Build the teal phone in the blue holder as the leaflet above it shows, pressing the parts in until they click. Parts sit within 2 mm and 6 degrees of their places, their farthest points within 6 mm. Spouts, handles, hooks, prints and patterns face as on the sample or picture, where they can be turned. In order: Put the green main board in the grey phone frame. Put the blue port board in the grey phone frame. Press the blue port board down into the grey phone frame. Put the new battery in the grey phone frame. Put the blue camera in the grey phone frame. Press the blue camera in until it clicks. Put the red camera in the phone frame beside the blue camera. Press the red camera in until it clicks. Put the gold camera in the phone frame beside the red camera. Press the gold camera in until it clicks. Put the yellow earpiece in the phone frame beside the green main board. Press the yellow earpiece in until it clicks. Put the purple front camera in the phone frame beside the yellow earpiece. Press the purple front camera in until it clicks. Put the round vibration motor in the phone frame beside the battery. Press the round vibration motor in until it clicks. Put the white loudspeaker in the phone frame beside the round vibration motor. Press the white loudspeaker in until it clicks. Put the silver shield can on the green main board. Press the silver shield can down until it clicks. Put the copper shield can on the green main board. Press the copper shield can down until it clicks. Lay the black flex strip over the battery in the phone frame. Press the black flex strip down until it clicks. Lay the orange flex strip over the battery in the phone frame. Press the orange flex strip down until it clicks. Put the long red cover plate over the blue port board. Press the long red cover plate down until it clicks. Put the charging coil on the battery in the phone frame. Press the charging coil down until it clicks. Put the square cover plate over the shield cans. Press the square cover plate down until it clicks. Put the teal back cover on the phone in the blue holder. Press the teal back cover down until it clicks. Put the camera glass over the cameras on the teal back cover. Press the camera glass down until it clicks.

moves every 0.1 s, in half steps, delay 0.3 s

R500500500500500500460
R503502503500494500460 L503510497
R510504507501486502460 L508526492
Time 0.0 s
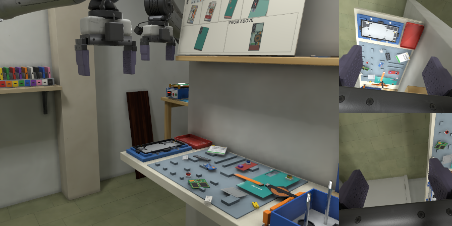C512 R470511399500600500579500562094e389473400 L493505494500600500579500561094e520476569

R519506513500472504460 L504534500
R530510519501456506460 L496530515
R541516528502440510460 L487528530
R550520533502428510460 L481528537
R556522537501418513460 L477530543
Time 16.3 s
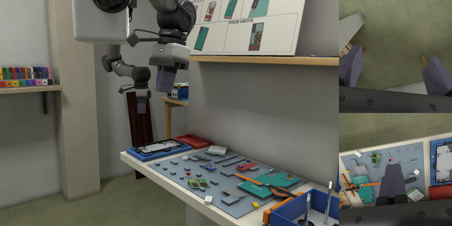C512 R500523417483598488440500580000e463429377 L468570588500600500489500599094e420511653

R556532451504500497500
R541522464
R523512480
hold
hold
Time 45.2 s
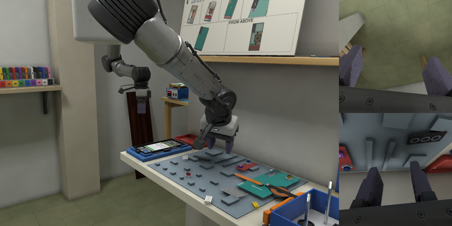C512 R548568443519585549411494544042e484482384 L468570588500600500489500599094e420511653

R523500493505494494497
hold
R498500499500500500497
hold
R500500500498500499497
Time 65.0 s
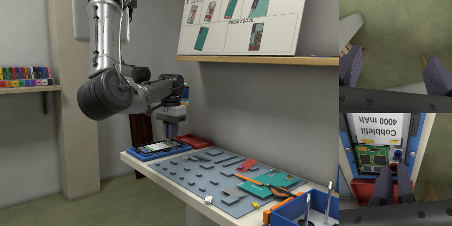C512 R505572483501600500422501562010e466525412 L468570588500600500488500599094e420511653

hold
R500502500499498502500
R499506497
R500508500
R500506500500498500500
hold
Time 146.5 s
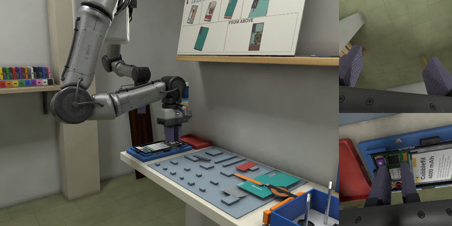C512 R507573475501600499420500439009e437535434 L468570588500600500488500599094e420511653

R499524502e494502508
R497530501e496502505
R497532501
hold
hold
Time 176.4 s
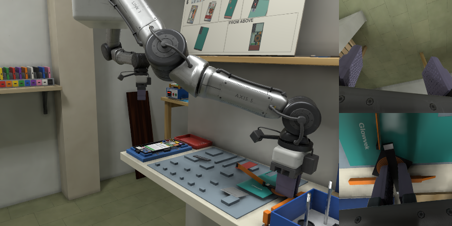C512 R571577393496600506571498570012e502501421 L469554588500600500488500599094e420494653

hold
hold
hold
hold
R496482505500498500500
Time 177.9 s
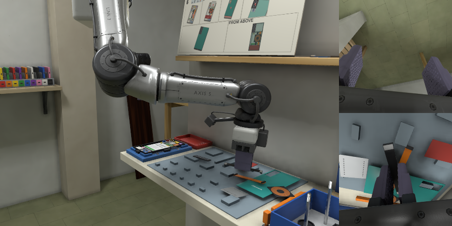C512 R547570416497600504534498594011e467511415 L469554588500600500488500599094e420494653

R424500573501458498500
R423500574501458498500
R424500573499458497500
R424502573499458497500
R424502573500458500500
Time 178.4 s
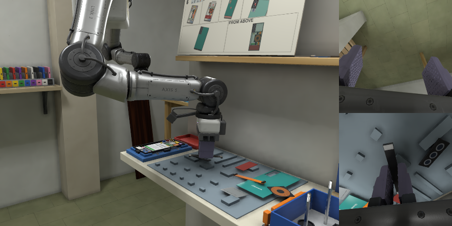C512 R525570436498600502494498600011e449509413 L468554588500600500488500599094e420494653

R424500573500458500500
R427500572499460497500
R433502563498464499500
R444504553500470500500
R462510538500478500500
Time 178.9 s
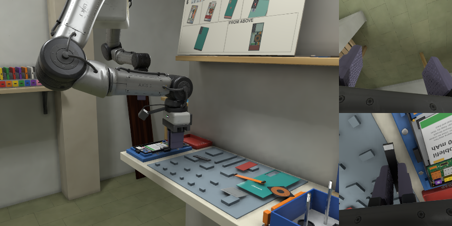C512 R504570456500600500456500590011e438507412 L468554588500600500488500599094e420494653

R476516522500488500500
R489512510500494500500
hold
hold
hold
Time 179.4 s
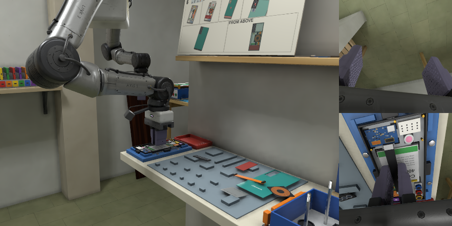C512 R495573466500600500440500580011e435507414 L468554588500600500488500599094e420494652

hold
R501504498503500499500
R499508497504502497500e489498504
R498508499
R499506502
hold
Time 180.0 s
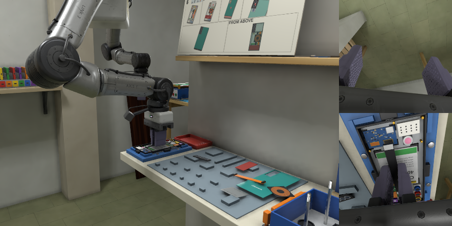C512 R495573465501600501440500580011e434507414 L468554588500600500488500599094e420494653

R501500498500500500504
hold
R500498500
R500488500
R500480500
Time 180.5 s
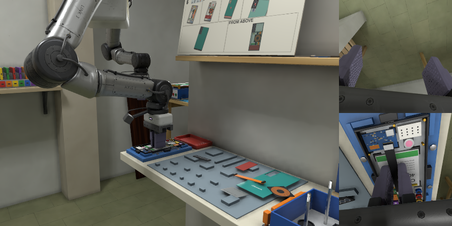C512 R495574465501600501441500580011e433507414 L468554588500600500488500599094e420494652

R500486500
hold
hold
R500504500499500502485
R500508500496502503500
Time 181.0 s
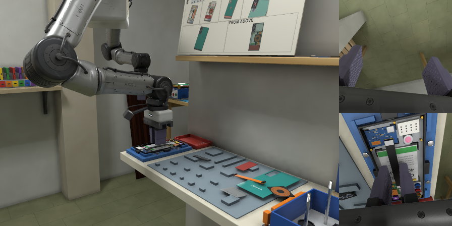C512 R495571465501600501441500580015e433506413 L468554588500600500488500599094e420494652

R502512501
R499514502
R500516500
R500520500
R500524500
R501530498
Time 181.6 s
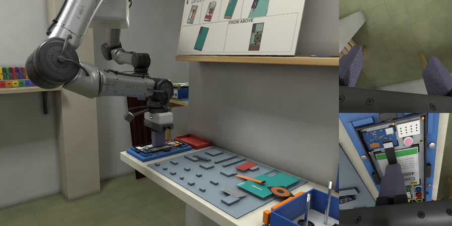C512 R495574465500600500441500581000e434507415 L468554588500600500488500599094e420494652

hold
hold
hold
R501510498
R507492494500494500521
R531482472500478500500
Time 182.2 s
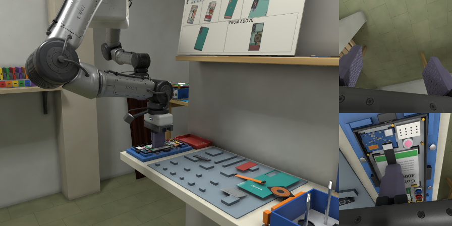C512 R495575465500600500441500581000e434508415 L468554587500600500489500599094e420494652

R555476449500462500500
R571484438500450500500
R574494436500446500500
R574500437500446500500
R573500435500446500500
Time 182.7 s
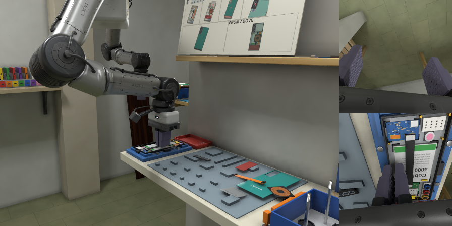C512 R503571458500600500426500567014e445502405 L468554588500600500488500599094e420494653

R573500435500446500500
R573500435499446502500
R574500436499446502500e552478487
R574498436500446500500
R572500436502444501500
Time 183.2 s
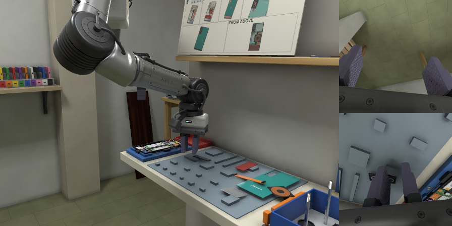C512 R523571440499600500402499521021e464493396 L468554588500600500489500599094e420494653

R572500436500446500500
R567500443500452500500
R556500451500458500500
R541504464500468500500
R527506475500478500500
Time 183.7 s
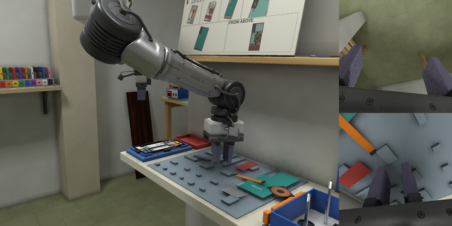C512 R543571422499600499404499471021e477489395 L468554588500600500489500599094e420494652

R512504488500488500500
R504502497
hold
hold
R506492492499496497500
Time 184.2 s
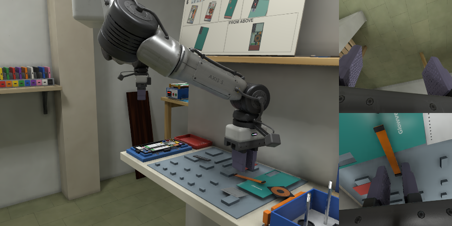C512 R552572415498600500413498450021e482489396 L468554588500600500489500599094e420494652

R513486482499488497500
R518494475499484497500
R519506478498484495500
R510506489499490497500
R502502496
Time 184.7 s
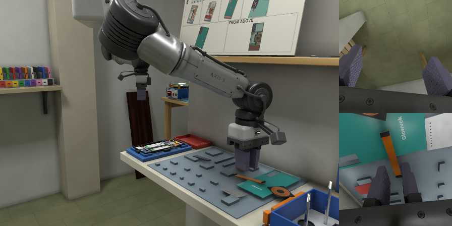C512 R554570412500600499417499444021e483487395 L468554588500600500488500599094e420494652

R501500498
hold
R500502500
R500514500502502501500
R502524501
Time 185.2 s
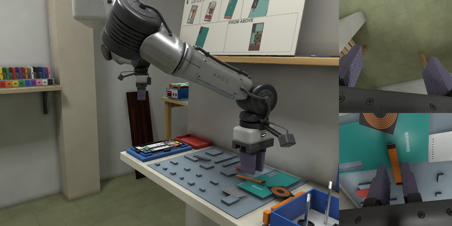C512 R556571410501600498420500440021e484487396 L468554588500600500488500599094e420494652

R501526503502502501500
R499522502502502501500
R498514499
hold
hold
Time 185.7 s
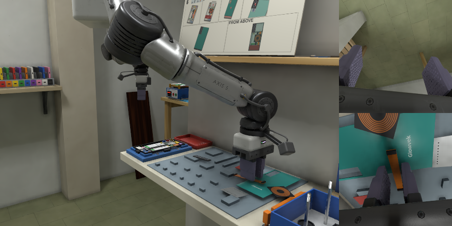C512 R556576410501600500419500442021e485490399 L468554588500600500488500599094e420494652

R500500500500500500497
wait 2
R500500500500500500497
hold
R500500500500500500497
hold
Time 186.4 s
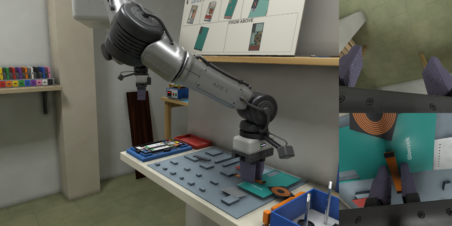C512 R556577410501600500419500442016e485491399 L468554588500600500488500599094e420494652

R500500500500500500497
hold
hold
hold
R500502500500500500497
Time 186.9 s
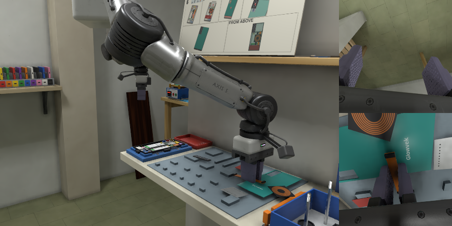C512 R556577410501600500419500442012e485491399 L468554588500600500488500599094e420494652

hold
hold
hold
R497482501500502500500
R491464509500508500500
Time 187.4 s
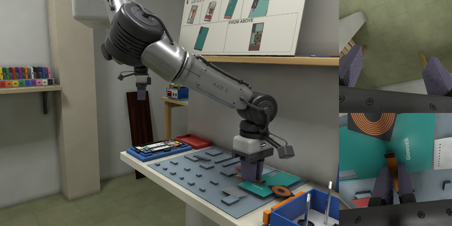C512 R556577410501600500419500442011e485491399 L468554588500600500489500599094e420494652

R469466529500526500500
R443480551503544499500
R427492565503554499500
R426498569503558499500
R428500568503560499500e446516501
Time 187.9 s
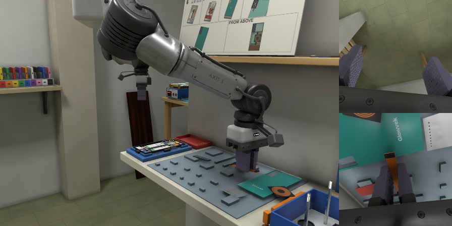C512 R549570416501600500409501458011e479487394 L469554588500600500488500599094e420494652

R427500570503560499500e444522507
R425502571503560499500e444524511
R427502567504558500500e442526515
R427500567504558500500
R427500567504560500500
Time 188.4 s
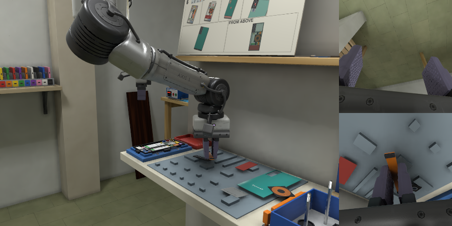C512 R528570435503600501401503513011e464491394 L468554588500600500488500599094e420494652

R426502569504560500500
R428502568504558502500
R437502559504550502500
R449504547503542499500
R464508534503530499500
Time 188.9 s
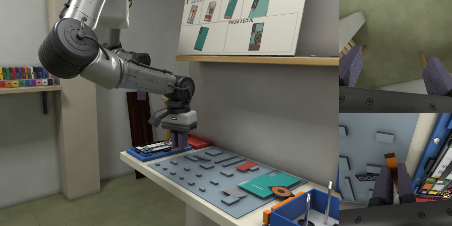C512 R508570454505600503423501564011e446500403 L468554588500600500488500599094e420494652

R476512522502518501500
R489508510500508500500
R496504503500502500500
hold
hold
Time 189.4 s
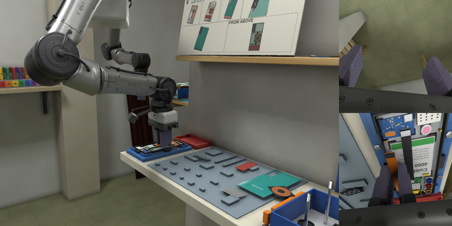C512 R499572462506600504441500581011e435505411 L468554588500600500488500599094e420494652

hold
hold
R512492488
R526486473
R543490452499500502500e525490479
R555496435498500504500
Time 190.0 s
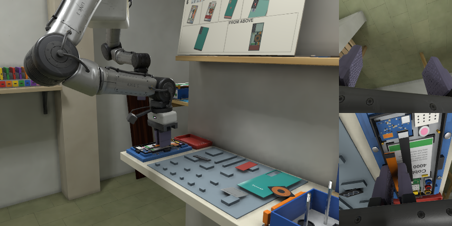C512 R500572462506600504441500581011e436504410 L468554588500600500489500599094e420494652

R564498429
R568500426499500502500
R568500426497498501500
R565500427496498503500
R566500425
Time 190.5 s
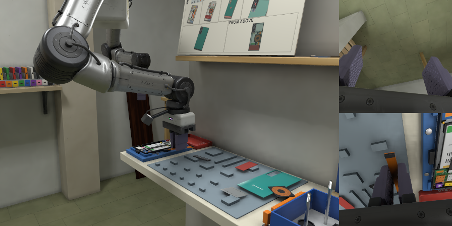C512 R515570444504600503441500581011e446501403 L468554588500600500488500599094e420494653

R567500423499500502500
R566500425499500502500
R564500429497500501500
R557502440497500501500
R544506452499498502500
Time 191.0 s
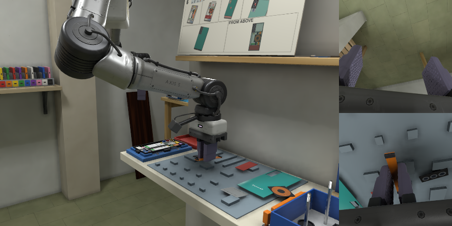C512 R534570424501600501441500580011e460497399 L468554588500600500489500599094e420494653

R530508465
R520510476497500501500
R511518485
R508524493
R504528497
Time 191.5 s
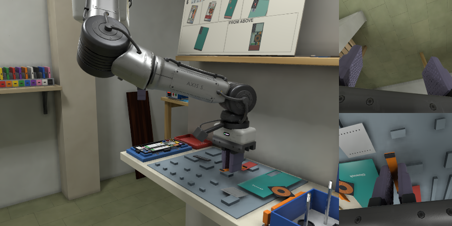C512 R545572411500600500440500580011e469497400 L468554588500600500489500599094e420494653

R501526498
R500518500
R500512500500500500506
hold
R499504502499500502510
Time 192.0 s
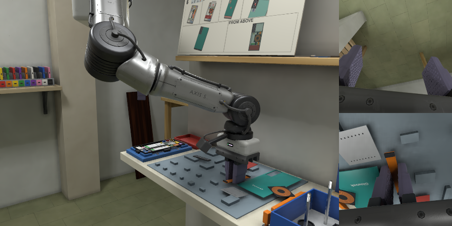C512 R546578410500600500440500580012e471500403 L468554588500600500489500599094e420494652

R499502502499500502505
hold
R500500500
hold
hold
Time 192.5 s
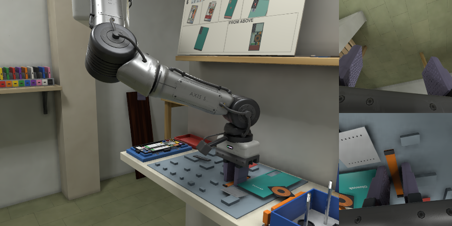C512 R546579411500600500440500580020e471500403 L468554588500600500488500599094e420494652

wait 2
R498476499497494496500
R499456497492486494500
R495466491480466491500e481478475
R494486489469448486500
R493496490463440485500
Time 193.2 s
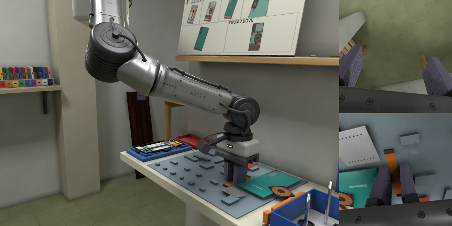C512 R546575410501600498437502578017e470497400 L468554588500600500489500599094e420494653

R493498490459440488500
R494498489457440493500
R493498490453442496500
R493496490452446499500
R492496489450448503500
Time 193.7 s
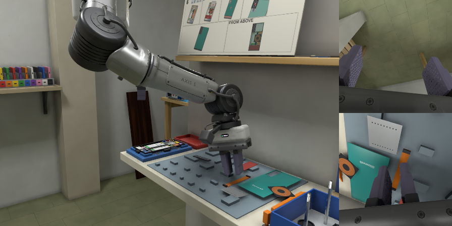C512 R544572407520594472410529533017e466492395 L468554588500600500488500599094e420494653

R493496490446450506500
R493496490444454507500
R493496492445458509500
R493494492446462512500
R496494494455472512500
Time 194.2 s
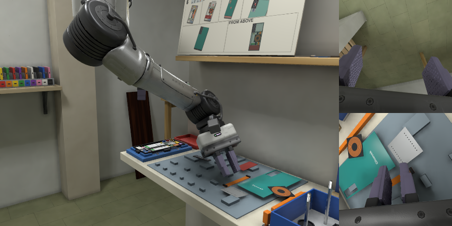C512 R542571405540574446409527470017e466491394 L468554588500600500488500599094e420494653

R497498496470484508500
R498500499485492504500
hold
hold
hold
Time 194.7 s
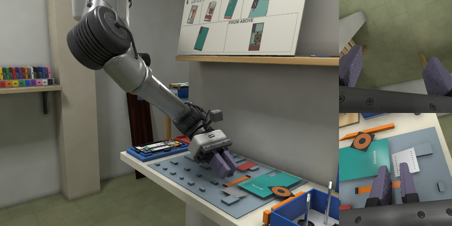C512 R541570403550554432420501441017e468493396 L468554588500600500488500599094e420494653

R497510496
R494522493
R495524496
R498520499
hold
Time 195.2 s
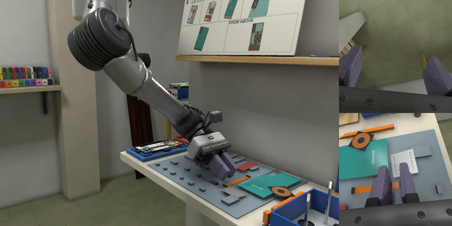C512 R540572402551553432420500440017e467494397 L468554588500600500488500599094e420494653

R501504498
R500502500500498500496
hold
hold
R498502499500500500496
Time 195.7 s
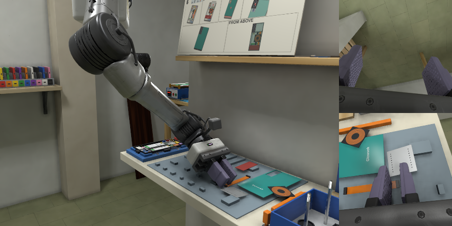C512 R540575402551553432420500440017e467496398 L469554588500600500489500599094e420494653

R498502499500500500497
R500502500500500500497
hold
R498502499502500501497
hold
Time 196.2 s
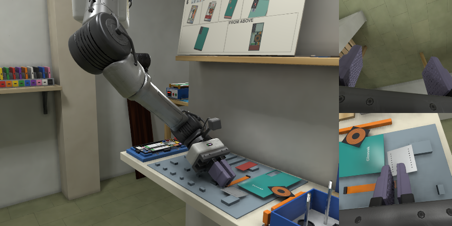C512 R540575402551553432420500440005e467495398 L469554588500600500488500599094e420494653

hold
R499502502500502500506
hold
R499502502500500500500
hold
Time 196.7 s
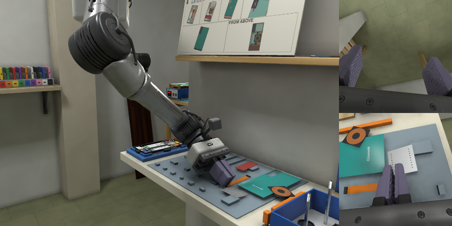C512 R540575402551553432420500440004e467495398 L469554588500600500488500599094e420494653

hold
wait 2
R498484504505502498500
R497468507515508496500
R495472511532518493500
R493490519548528487500
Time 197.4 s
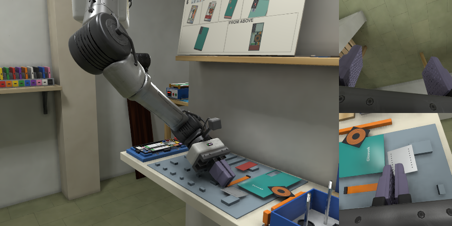C512 R540574403551554433420502440004e467495397 L468554588500600500488500599094e420494653

R490500526555536486500
R489504528559542488500
R490504526557544491500
R490506526554546494500
R489504528553548496500
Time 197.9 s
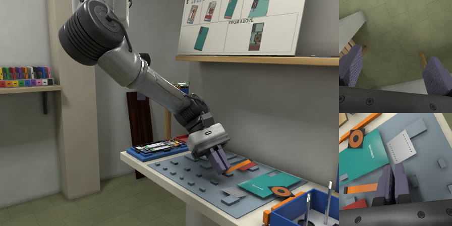C512 R538570408541575448409531473004e463490393 L468554588500600500488500599094e420494653

R489504528551550500500
R489504528547554504500
R489504528545554508500
R488502530544554510500
R487502527541554512500
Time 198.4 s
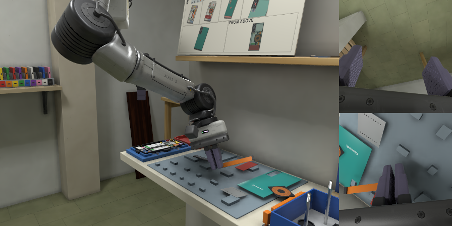C512 R535571416524594475411532533004e460490393 L468554588500600500488500599094e420494653

R489504524533548513500
R493508519525538512500e493522519
R497520512515524509500
R497528505506512505500
R499520502
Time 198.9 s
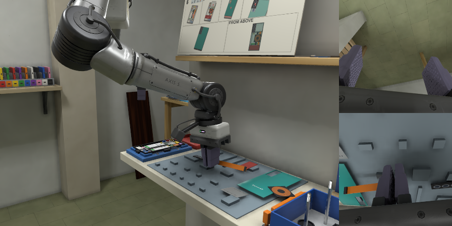C512 R532573423508600501436504577004e458494396 L468554588500600500488500599094e420494653

hold
hold
hold
R498504499
R498508499
R497508501502500501500
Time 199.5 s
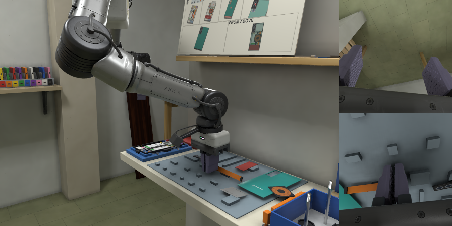C512 R532576423506600504440500580004e458497399 L468554588500600500488500599094e420494652

R499506502
R500504500
R500502500500500500511
hold
hold
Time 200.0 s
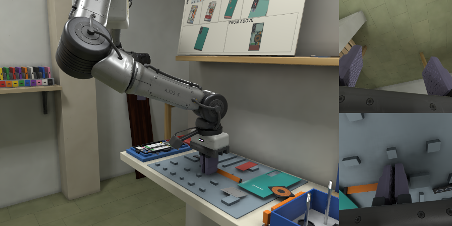C512 R531578423505600505440499580004e458498400 L468554588500600500488500599094e420494652

hold
hold
hold
hold
hold
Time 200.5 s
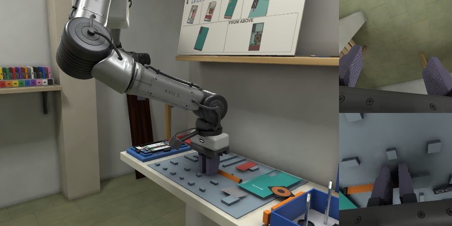C512 R531578423505600505440499580015e458498400 L468554588500600500488500599094e420494652

R501496498
R505484498
R513474500
R539478505501500498500
R566488509503500495500
R567494512
R551494509501500498500
